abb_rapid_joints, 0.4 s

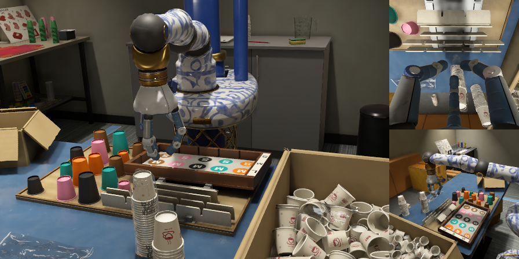R joints -5 74 -34 15 33 95 -51, 707 11 178, -2 1 -100, 67 74 -1, 26, tips 0 -21 147, 18 10 147, -18 11 147. Torso joints 501. Base. Camera 1575 227 546, -93 -15 -34, -14 99 -4
MoveAbsJ [-4.8,73.7,-33.6,14.7,32.6,95.3,-51.0], vmax, fine, tool0;
g_MoveTo 25.9;
Set_thumb [0.0,-21.3,146.7];
Set_index [17.9,10.5,146.6];
Set_middle [-17.9,10.5,146.7];
Set_torso [501.2];
Set_base [0.0,0.0,0.0];

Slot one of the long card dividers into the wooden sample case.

MoveAbsJ [-8.1,72.7,-30.0,30.0,29.3,82.5,-54.5], vmax, fine, tool0;
g_MoveTo 25.6;
Set_thumb [0.0,-21.7,146.2];
Set_index [17.3,9.9,146.4];
Set_middle [-17.4,10.0,146.4];
Set_base [0.0,-0.1,0.0];
